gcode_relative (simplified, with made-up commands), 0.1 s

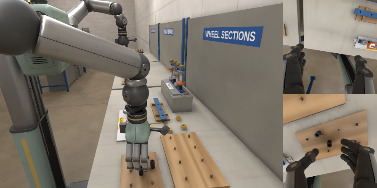R 393 -440 81, 0 0 -100, -31 -95 0, 57, tips 0 -38 144, 23 36 146, 0 36 146, -23 36 146. L 425 329 302, 1 0 -100, 0 -100 0, 126, tips 0 76 145, 23 -74 147, 0 -74 147, -23 -74 147. Base. Camera 332 -915 488, 15 93 -35, 98 -17 -5

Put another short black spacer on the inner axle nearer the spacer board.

G4 P0
